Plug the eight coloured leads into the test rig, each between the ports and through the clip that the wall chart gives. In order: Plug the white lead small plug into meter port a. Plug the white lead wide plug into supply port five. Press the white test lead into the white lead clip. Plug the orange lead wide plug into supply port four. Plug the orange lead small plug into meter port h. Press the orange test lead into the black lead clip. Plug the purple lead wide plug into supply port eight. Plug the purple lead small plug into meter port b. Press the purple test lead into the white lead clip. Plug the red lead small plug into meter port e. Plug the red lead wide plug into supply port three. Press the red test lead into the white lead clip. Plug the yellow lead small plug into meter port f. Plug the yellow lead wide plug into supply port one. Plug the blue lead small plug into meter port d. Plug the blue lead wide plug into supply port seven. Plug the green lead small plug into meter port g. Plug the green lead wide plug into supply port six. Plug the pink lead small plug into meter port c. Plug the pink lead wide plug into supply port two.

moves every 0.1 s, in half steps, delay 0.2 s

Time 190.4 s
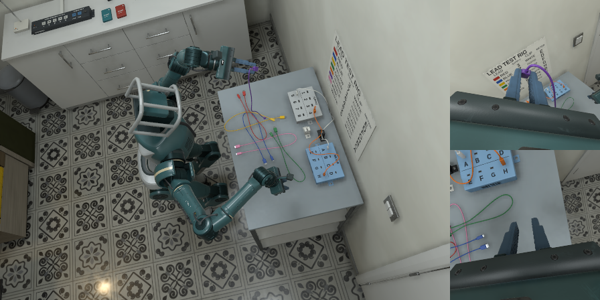C565 R507884369543590509520500402025e426844317 L484762441594532492475555420015e402802483

hold
hold
hold
hold
hold
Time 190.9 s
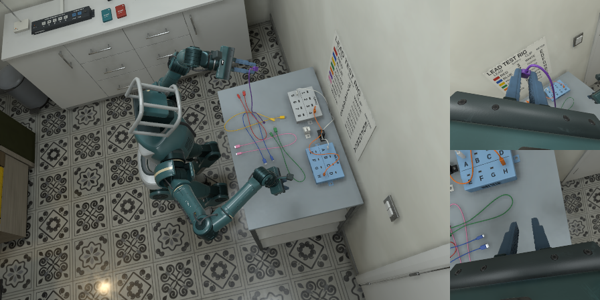C565 R507884369543590509520500402025e426844317 L484762441594532492475555420015e402802483

hold
hold
hold
hold
hold
